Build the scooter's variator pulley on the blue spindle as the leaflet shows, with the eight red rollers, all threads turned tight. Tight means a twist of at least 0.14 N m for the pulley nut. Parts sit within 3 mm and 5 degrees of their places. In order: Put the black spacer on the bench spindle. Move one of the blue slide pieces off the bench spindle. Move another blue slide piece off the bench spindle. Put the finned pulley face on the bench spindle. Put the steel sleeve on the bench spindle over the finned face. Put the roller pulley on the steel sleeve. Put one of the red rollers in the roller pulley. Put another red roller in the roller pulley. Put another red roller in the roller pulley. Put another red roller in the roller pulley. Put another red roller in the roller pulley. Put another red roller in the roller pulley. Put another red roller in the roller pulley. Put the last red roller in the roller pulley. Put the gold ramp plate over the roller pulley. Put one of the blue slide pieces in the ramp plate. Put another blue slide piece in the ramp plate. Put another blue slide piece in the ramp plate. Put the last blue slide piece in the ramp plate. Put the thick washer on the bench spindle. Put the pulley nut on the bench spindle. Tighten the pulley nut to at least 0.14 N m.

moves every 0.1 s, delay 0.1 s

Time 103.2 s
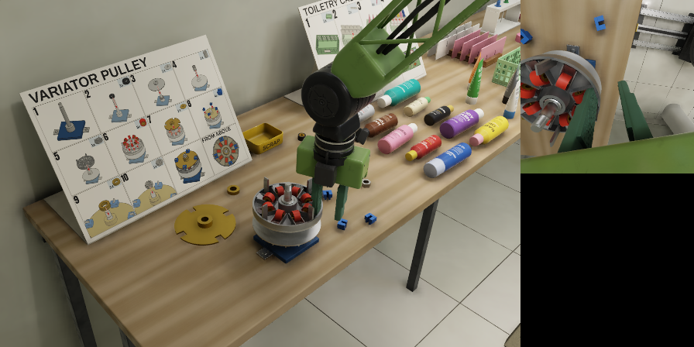C536 R531659429500600500591500458031e594513378

R498500501
hold
hold
hold
R501490500
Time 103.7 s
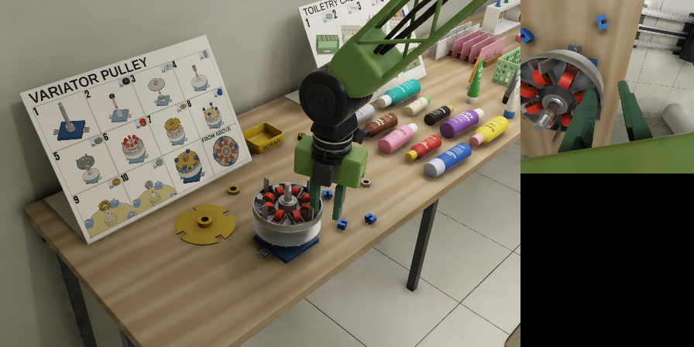C536 R531659429500600500591500458031e594513378

R500479500
R488469504500499500500
R472468509500498500507
R459471514500498500500
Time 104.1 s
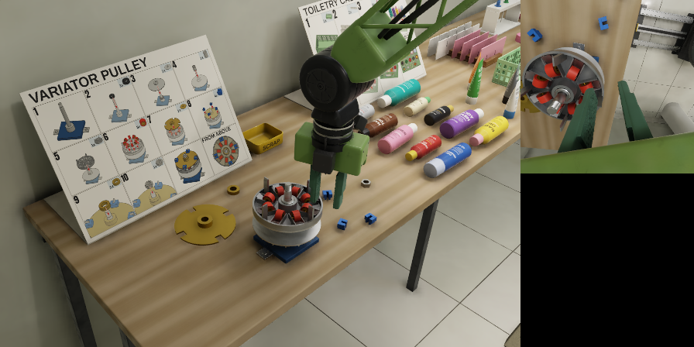C536 R529651430500600500591500458031e596511376

R453476516500498500500
R448486518500497500500
R446494519500497500500
R447506519500498500500
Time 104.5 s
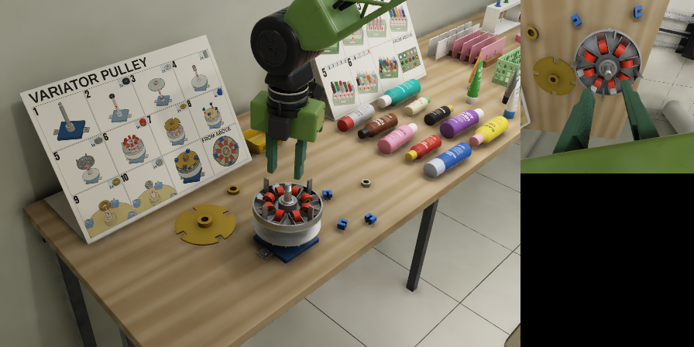C536 R510641436500600500592500462038e589517378

R449517518500498500500
R455530516500497501500
R461540514500497501500
R468547511500498501500
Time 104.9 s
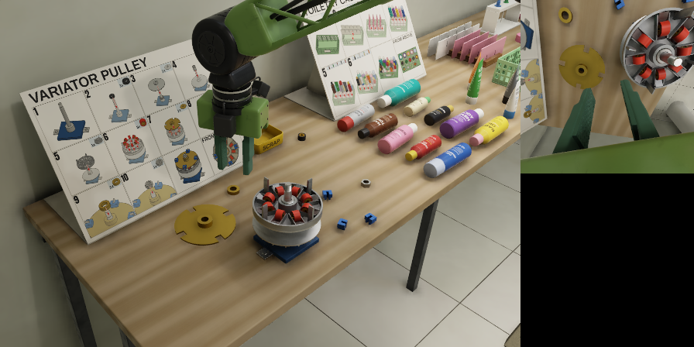C536 R489647444501600500594499465038e574534384

R474551509501498501500
R480548507501498501500
R485542506500498500500
R491530504
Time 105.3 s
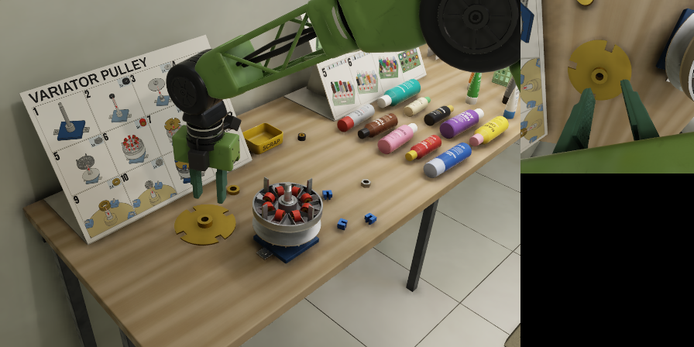C536 R477667448500600500595500468038e562552390

R496519501
R499507500
R500503500
hold
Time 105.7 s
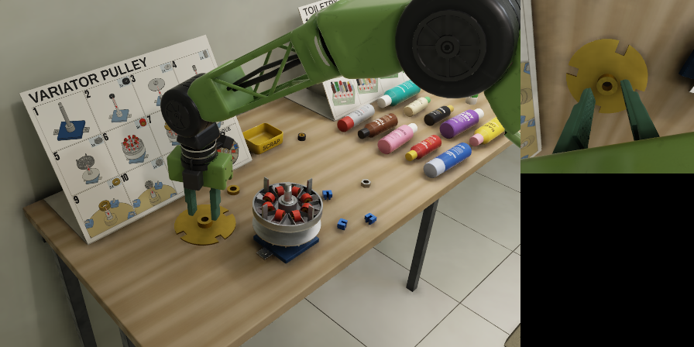C536 R475676449501600500595499469038e559559392

hold
R500506500
R500511500
R500513500
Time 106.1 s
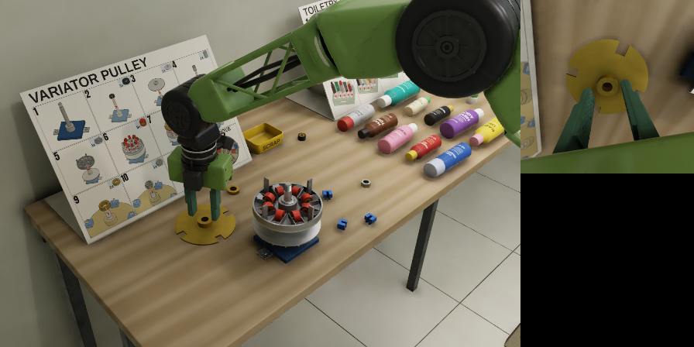C536 R475677449500600500595500469038e559559392

R501509500
R501505500
hold
hold
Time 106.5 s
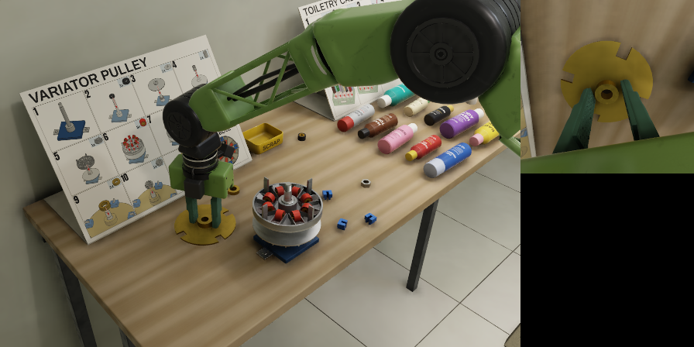C536 R475681449500600500595500469038e558561392

R500500500500500500481
hold
hold
hold
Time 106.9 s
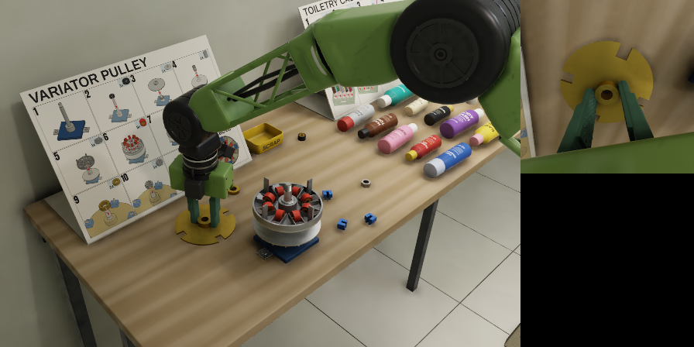C536 R475681449500600500595500469030e558561392

hold
hold
R500495500
R500487500
R502473499
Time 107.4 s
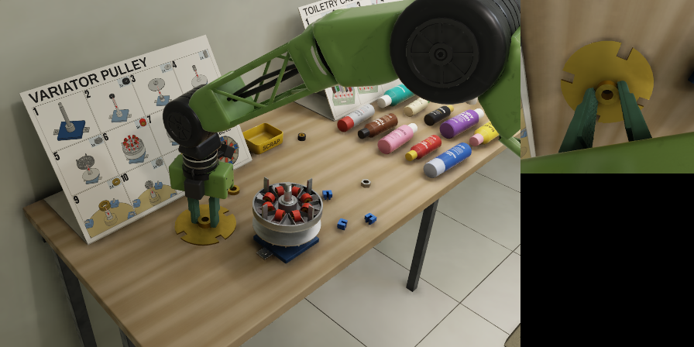C536 R475681449500600500595499469030e558561392

R506461498500499500500
R512453497500498500500
R516450496500498500500
R520450494500497500500
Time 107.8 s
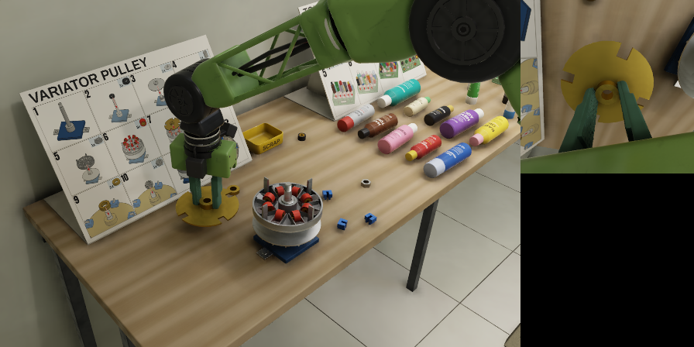C536 R477666448500600500596500470030e563551390

R524453492500497500500
R530459491500497500500
R538466489500497500500
R544477487500497500500
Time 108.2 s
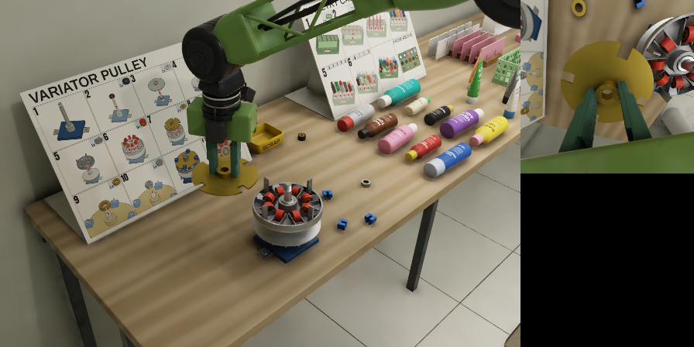C536 R488647445500600500597500474030e573535385

R547487485500497500500
R545497486500498499500
R539503489499498499500
R527507492
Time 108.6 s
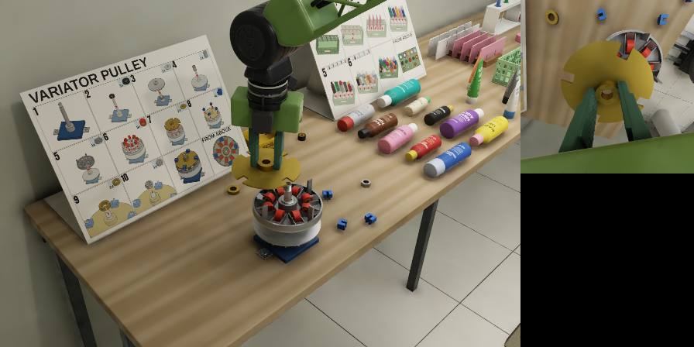C536 R507641439499600501598501478030e587519379

R514509496
R504507498
R501504500
hold
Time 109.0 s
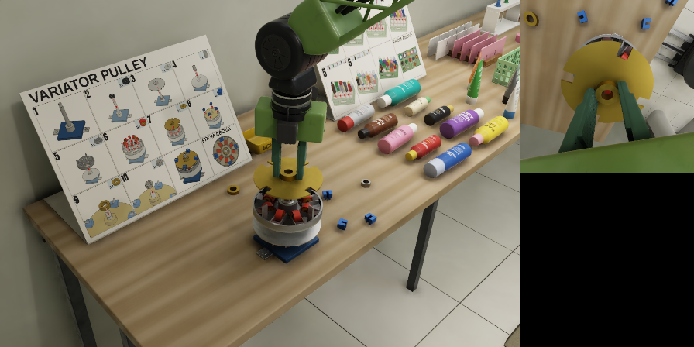C536 R514644437500600500598500479030e590516379

R500499500
hold
R500501500
R500505500
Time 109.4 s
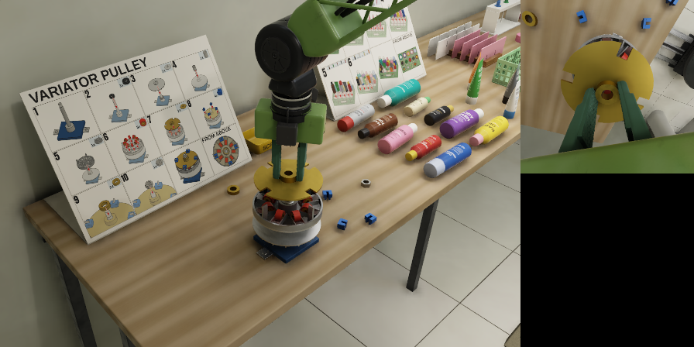C536 R514645437500600500598500479030e590516379

R500509500
R500510500
R500510500
R500510500
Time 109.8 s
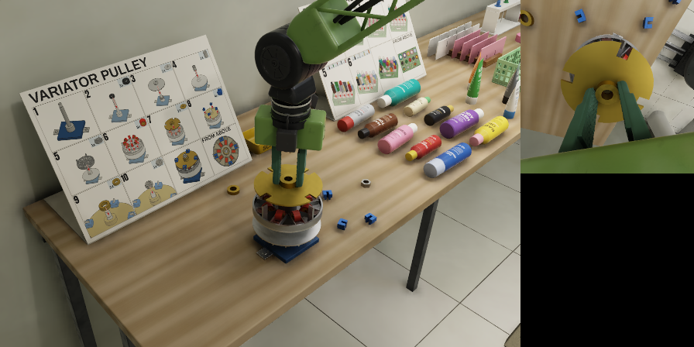C536 R514648437500600500598500479030e589518380

R500511500
R500511500
R500510500
R500508500
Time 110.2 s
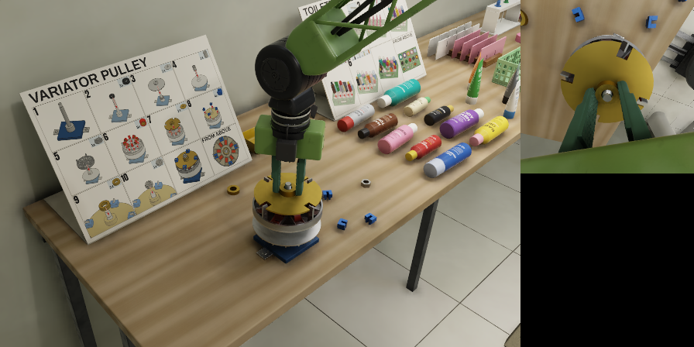C536 R514653437500600500598500479030e587520381

R500505500501499500510
R500503500500499500508
R500500500500500500500
hold
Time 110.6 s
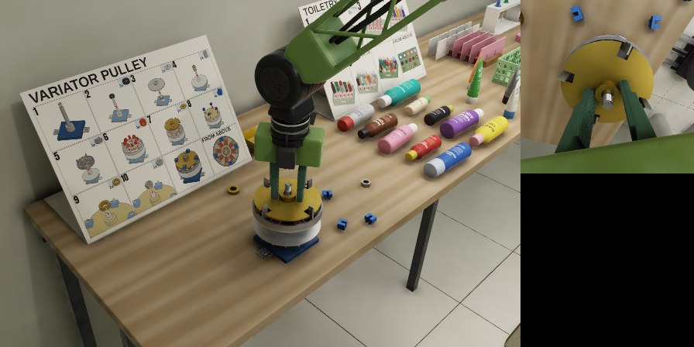C536 R514656437500600500598500480038e586521381

hold
hold
R500492500
R501484503500501500500
